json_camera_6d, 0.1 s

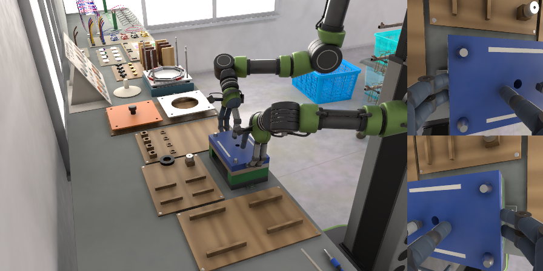R 90 -11 1235, -3 99 15, -35 -15 92, 61, tips 0 -40 146, 12 38 146, -12 38 146. L 139 59 1122, -24 70 67, -26 -71 65, 61, tips 0 40 146, 12 -39 146, -12 -38 146. Base. Camera 737, -3 -85 -52
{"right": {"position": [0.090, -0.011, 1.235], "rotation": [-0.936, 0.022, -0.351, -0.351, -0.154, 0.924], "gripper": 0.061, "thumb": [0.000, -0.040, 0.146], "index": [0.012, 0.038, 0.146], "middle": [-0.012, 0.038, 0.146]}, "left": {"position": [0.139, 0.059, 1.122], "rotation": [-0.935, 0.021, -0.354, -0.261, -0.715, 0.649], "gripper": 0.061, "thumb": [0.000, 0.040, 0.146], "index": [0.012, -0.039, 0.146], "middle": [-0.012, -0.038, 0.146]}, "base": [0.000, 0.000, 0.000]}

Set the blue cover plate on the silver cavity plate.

{"right": {"position": [0.092, -0.010, 1.236], "rotation": [-0.934, 0.026, -0.356, -0.356, -0.126, 0.926], "gripper": 0.032, "thumb": [0.000, -0.040, 0.146], "index": [0.012, 0.012, 0.140], "middle": [-0.012, 0.006, 0.138]}, "left": {"position": [0.138, 0.055, 1.121], "rotation": [-0.936, 0.017, -0.351, -0.250, -0.734, 0.632], "gripper": 0.031, "thumb": [0.000, 0.041, 0.146], "index": [0.012, -0.007, 0.138], "middle": [-0.012, -0.009, 0.139]}, "base": [0.000, 0.000, 0.000]}
